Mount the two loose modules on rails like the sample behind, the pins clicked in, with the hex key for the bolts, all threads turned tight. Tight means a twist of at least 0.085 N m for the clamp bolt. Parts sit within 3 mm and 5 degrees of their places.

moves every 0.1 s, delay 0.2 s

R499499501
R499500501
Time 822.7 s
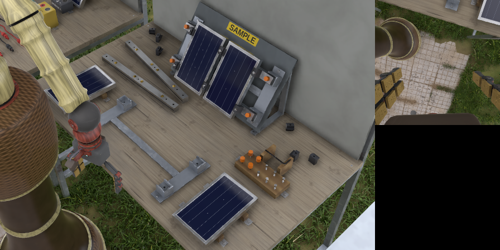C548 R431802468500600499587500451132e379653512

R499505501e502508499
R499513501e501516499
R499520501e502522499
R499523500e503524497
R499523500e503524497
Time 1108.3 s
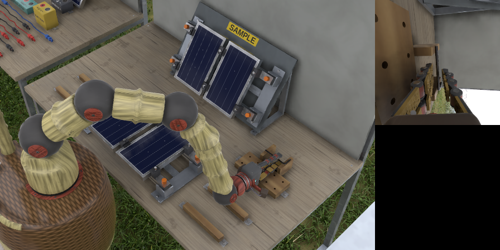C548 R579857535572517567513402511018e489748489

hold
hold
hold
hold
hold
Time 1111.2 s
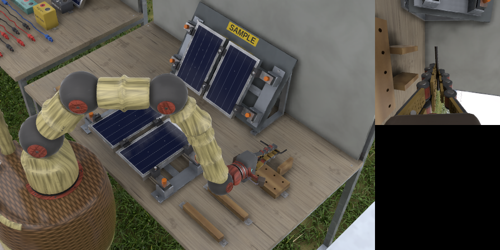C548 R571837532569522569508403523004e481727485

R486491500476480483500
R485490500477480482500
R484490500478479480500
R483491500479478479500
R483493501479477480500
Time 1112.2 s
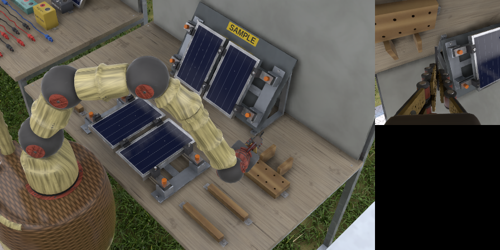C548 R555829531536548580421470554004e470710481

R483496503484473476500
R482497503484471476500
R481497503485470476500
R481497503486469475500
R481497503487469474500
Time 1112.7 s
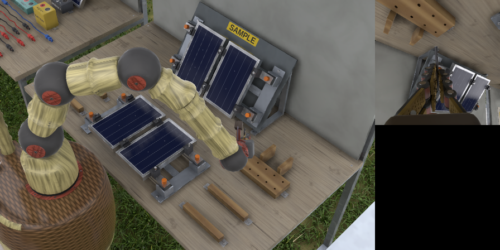C548 R547828533523559577403518514004e465705483

R481497504487467475500
R481498504487466476500
R482498503488465475500
R481497503490464475500
R480497503490463476500
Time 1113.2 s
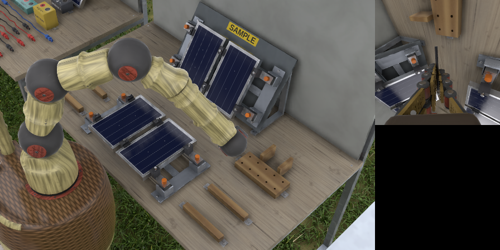C548 R538827534509571570432556452004e459701487

R480497503490462476500
R480497503491461477500
R480497503492460477500
R480498503492458477500
R480498504492457478500
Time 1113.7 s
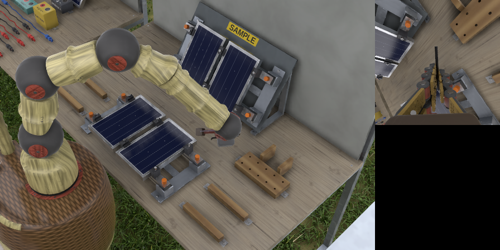C548 R527827536500582557517556419004e452697491

R480497503492456479500
R480497503492455480500
R479497503493454481500
R479497504494453482500
R479497503493452483500
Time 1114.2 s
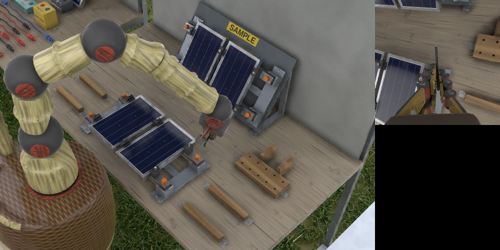C548 R517826537496591541588523459004e443693496

R478498503493451484500
R479497503493450486500
R479497503493449487500
R479497503494449489500
R479497503493448490500
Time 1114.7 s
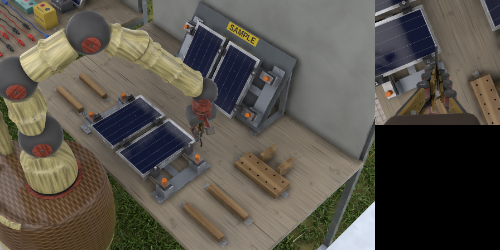C548 R506826539495597524588493546004e433690500

R478498503493447492500
R479498503493448494500
R482501502493455496500
R485507502494465497500
R491514501497478498500
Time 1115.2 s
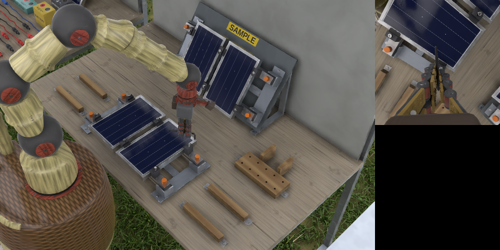C548 R495825541498600507509494599004e425688503

R496518500499490499500
R498513499500497500500
hold
hold
hold
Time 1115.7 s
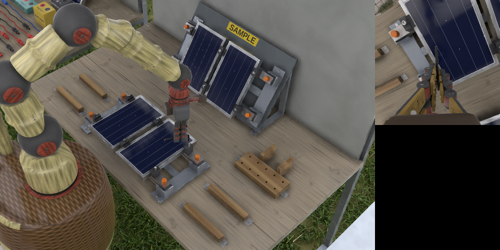C548 R491832542500600499472500596004e425690507

hold
hold
R501499499
R501500498
hold
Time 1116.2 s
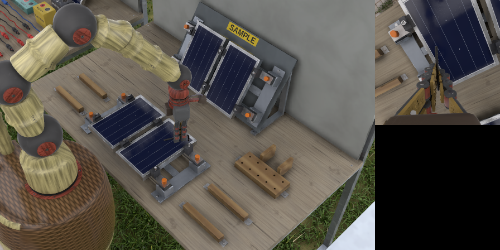C548 R491832542500600500472500596004e425690506

hold
hold
R499502499
R499506499
R500508499
R500506499
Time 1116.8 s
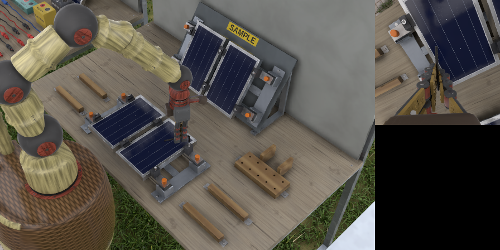C548 R491833542500600500472500596004e426690507

R499504499
R499502499
hold
R499499499
hold
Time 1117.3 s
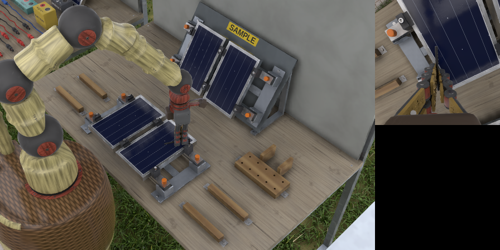C548 R491837542500600500472500596004e428692508

hold
hold
R499500499
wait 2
R499499499
R499497499500501500500
R499497501500508500500
R499498503500514500500
R499499503500512500500
R499500501500507500500
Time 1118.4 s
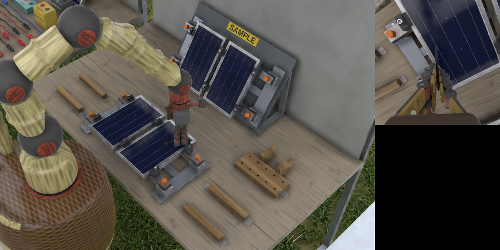C548 R491837542500600500477500597004e427692508

R499501500500504500500
R499502500500503500500
R499502499500502500500
hold
hold
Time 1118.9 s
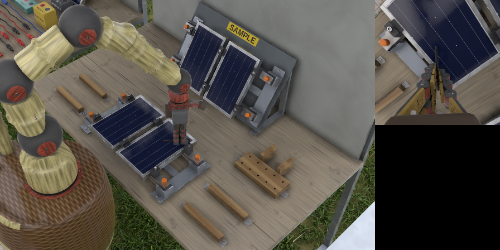C548 R491838543500600500491500600004e428692508

R500499503500515500500
R500499508500531501500
R502499513500544501500e506506507
R505499515500553500500e506506508
R509499514500557499500e509506509
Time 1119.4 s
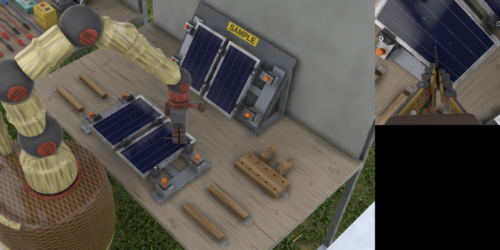C548 R491838545500600500513500599004e429693509

R512499512500558500500e512506508
R514499508500558500500e513507507
R516499505500558500500e512507505
R517499501500558499500e513506504
R517499497500558499500e512506503
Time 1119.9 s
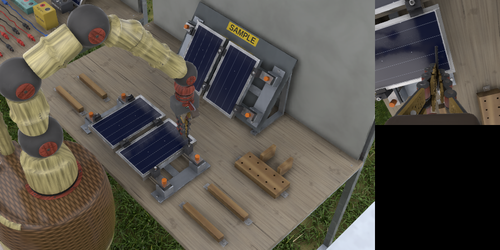C548 R496838553499600499592501538004e433695514

R516499493500558499500
R514499490500558499500
R512499487499557499500
R510499485499558500500
R506499483499558500500
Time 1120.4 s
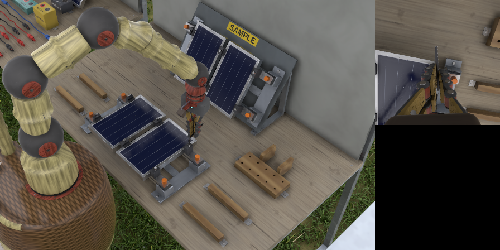C548 R505838551500600500576501436004e438697514

R502499482499558499500
R498499482499557499500
R495499482499557500500
R492499484499558500500
R489499486499558500500
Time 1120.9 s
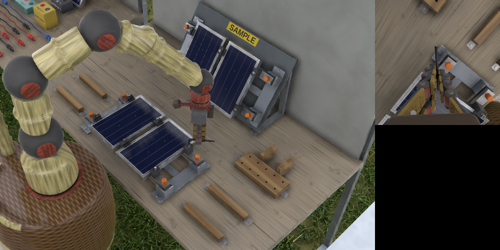C548 R508838543500600500479500402004e439697510

R486499488499558500500
R484499491499558500500
R483499495499557501500
R482498499499557501500
R482498503499558501500
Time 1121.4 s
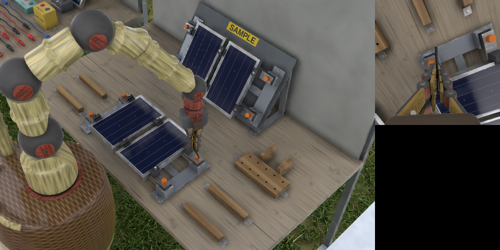C548 R502838536500600501403501474004e435694506

R484499506499556500500
R488499506500546500500
R492499505500533501500
R497497502500514501500
R501496498500496501500
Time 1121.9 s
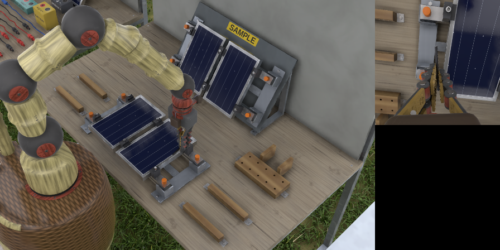C548 R494838537501600500422501562004e430691507

R504495494501479500500
R507494492501467500500
R511495492500455499500
R515497494500446500500
R517498498500443500500
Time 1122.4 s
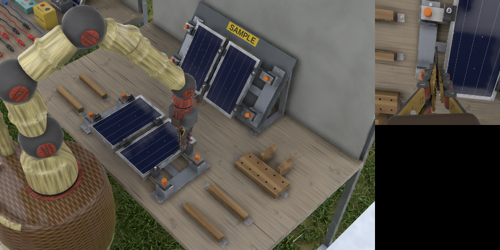C548 R494837537500600500421500561004e430691506

R518498501501442500500
R516498505501442499500
R514498508501442499500
R511499511500441499500
R509499514500442500500
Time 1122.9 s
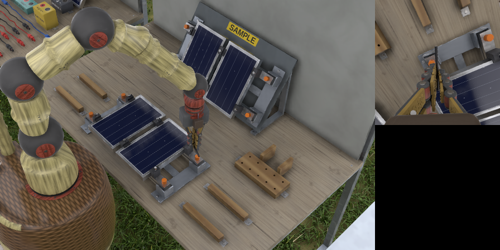C548 R504836537500600500410500455004e436693507

R505499516500442500500
R502498517501442500500
R497498516501442500500
R494497516501442499500
R491498515501442499500
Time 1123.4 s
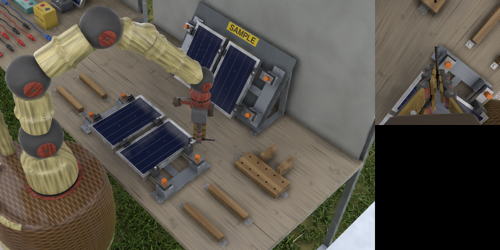C548 R508836545500600500499500400004e440695511

R488498513501442500500
R485498510500441501500
R484498506500441500500
R482499502501442500500
R481499499501442500500
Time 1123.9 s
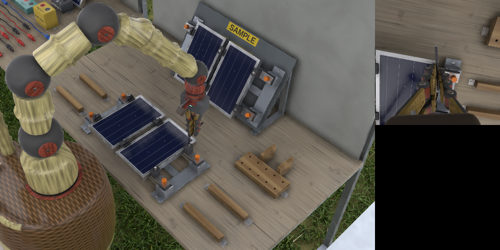C548 R503836552500600500588500453004e438694515

R482498495500442500500
R484498491500442500500
R486500488500442501500
R489501486500444501500
R493501488500455500500
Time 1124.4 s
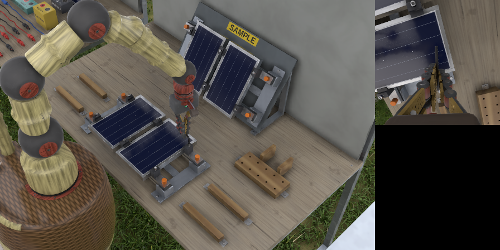C548 R494836551501600500582500557004e432691513

R497500490500469500500
R499500495
R499501499500498500500
R499501501500503500500
R499502501500505500500
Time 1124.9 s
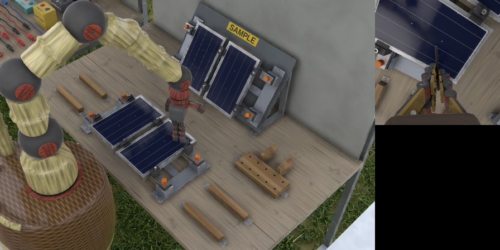C548 R491837546500600500527500596004e431690511

R499502500
R499502499
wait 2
R499498499
R499494498501499501500
R499490495501489501500
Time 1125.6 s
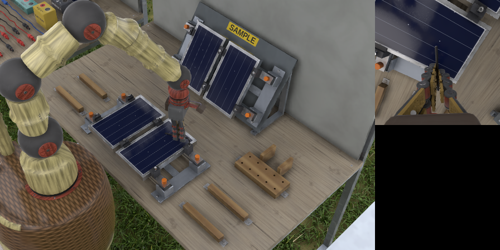C548 R491837547501600499531500595004e430690512

R498489492500478500500
R498491491500473500500
R499493492500475500500
R500496495500484500500
hold
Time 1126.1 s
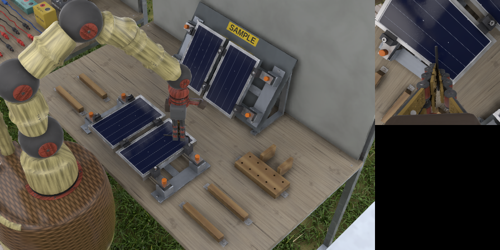C548 R490834544500600500504500600004e428688509

R499499499
hold
hold
hold
hold
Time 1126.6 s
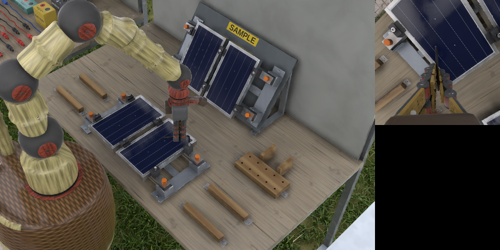C548 R490833543500600500490500600004e428688508

R499498499
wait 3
R499503499
R500507500
R500508500
R500506500
R499503499
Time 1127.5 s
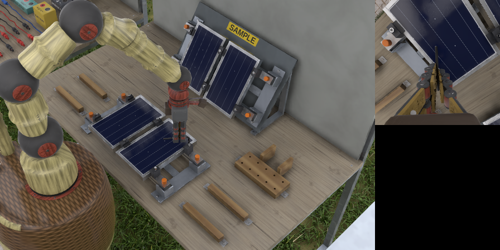C548 R490835544500600500490500600004e429689509

R499502499
hold
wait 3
R500498499
R500497499500501500500
R500496502500510500500
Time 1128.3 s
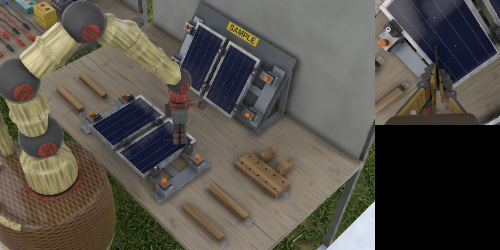C548 R490837544500600500490500600004e430690510

R499497505500519500500
R499498506500522500500
R500500506500521500500
R500500504500515500500
R500501501500508500500
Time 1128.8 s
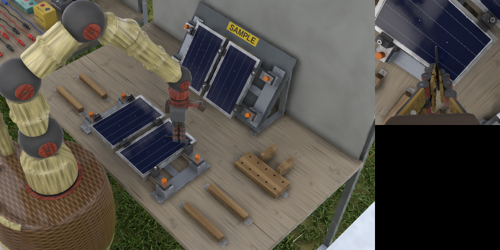C548 R491837546500600500517500599004e430690511

R500501500501505500500
R500502499501504500500
R500502499
hold
hold
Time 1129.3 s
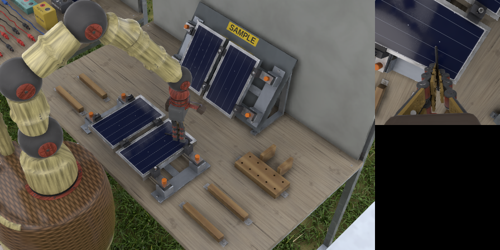C548 R491838547500600501531499595004e431691512

R501499503500514500500
R503499507500531500500
R507499510499544500500
R511499510500553500500
R514499508500558500500
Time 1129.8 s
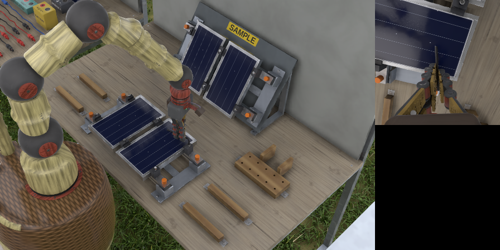C548 R492838550500600500558500581004e432691513

R516499505500558499500
R517499501500558499500
R517499497500559499500
R517499493500559499500
R515499489500558499500
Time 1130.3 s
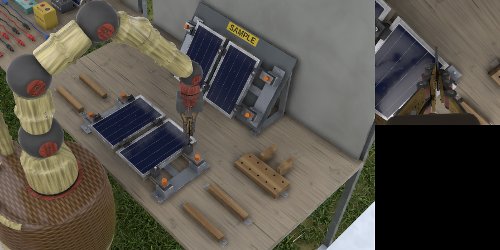C548 R500838553499600500599501488004e437694516

R512499486500558499500
R509499483499558500500
R505499482499558500500
R502499481499558500500
R497499481499558500500
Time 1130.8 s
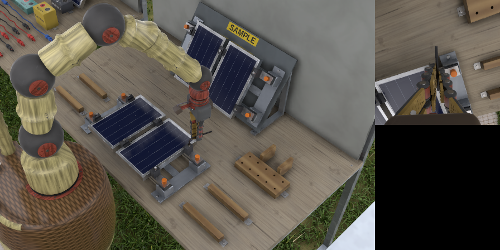C548 R508838547500600501534501406004e441695514

R494499481499559501500
R490499483499558501500
R487499485499558501500
R484498489499558500500
R482498492499558501500
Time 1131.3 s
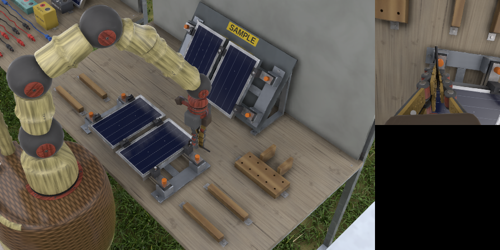C548 R506838539500600501440501420004e440693509

R482498496499558501500
R482499499499558501500
R482499503499558501500
R483499506500557501500
R487499507500546501500
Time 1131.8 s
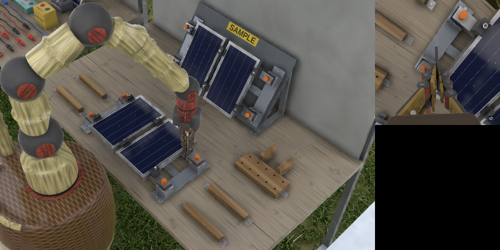C548 R497838536501600500404501527004e435690507

R492498506500533501500
R496497502500514501500
R500496498500496501500
R504494494501479500500
R507494492501466500500
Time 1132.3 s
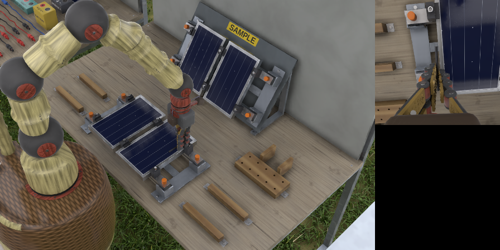C548 R492838539500600500436500577004e432689509

R511495492500455500500
R515497493500447500500
R518498497500443500500
R518498500500442499500
R516498504500441499500
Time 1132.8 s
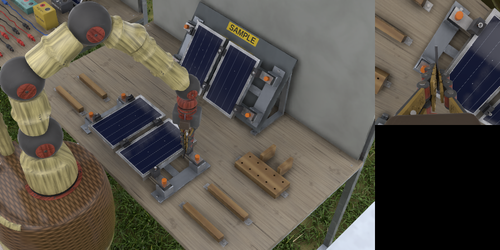C548 R498836535499600500400499509004e435689507

R514498507501441499500
R512498511501442500500
R509499514500442500500
R506499516500442499500
R503498517501442499500
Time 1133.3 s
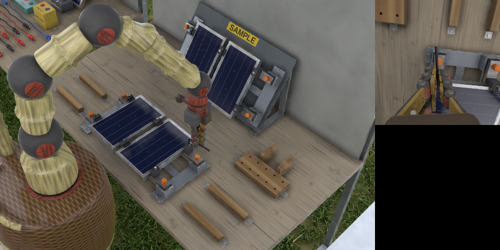C548 R507836539500600500446500416004e440691509

R499497517501442500500
R495498516501442500500
R491499515501442500500
R488499513500442500500
R486498510500442500500
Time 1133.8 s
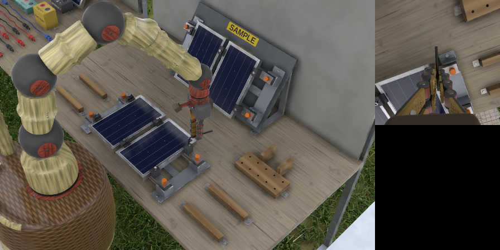C548 R507836548500600500540500408004e441693514

R484498507501442500500
R482498503501442500500
R481498500501441500500
R482498496500441500500
R484499492500442500500
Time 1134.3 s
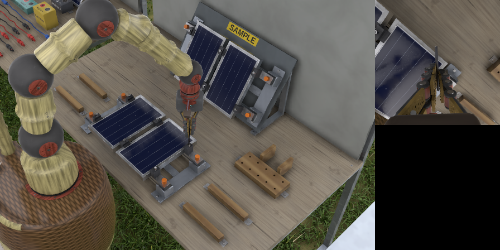C548 R499836553500600500600500505004e437691516

R486500489500442501500
R488500487500444501500
R492500488500455500500
R495501490500469500500
R498501495
